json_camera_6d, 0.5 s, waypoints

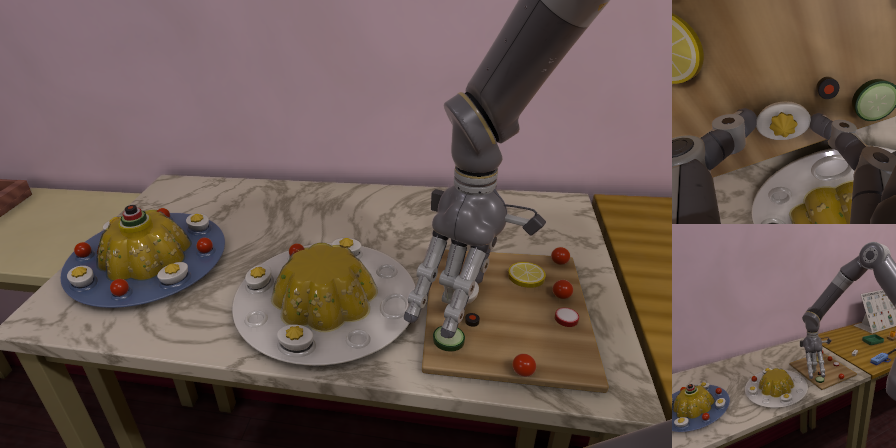R 208 97 850, 5 86 51, -60 43 -68, 53, tips 0 -40 176, 30 124 158, 0 36 178, -30 121 160. Base. Camera 592, -7 -84 -53
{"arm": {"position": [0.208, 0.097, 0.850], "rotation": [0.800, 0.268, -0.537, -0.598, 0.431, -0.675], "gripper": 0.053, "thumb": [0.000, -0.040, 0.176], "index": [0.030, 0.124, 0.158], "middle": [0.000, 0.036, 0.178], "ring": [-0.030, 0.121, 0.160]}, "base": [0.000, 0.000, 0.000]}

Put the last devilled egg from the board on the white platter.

{"arm": {"position": [0.171, 0.069, 0.830], "rotation": [0.815, 0.258, -0.519, -0.577, 0.439, -0.689], "gripper": 0.037, "thumb": [0.000, -0.036, 0.175], "index": [0.030, 0.112, 0.166], "middle": [0.000, 0.030, 0.177], "ring": [-0.030, 0.117, 0.164]}, "base": [0.000, 0.000, 0.000]}
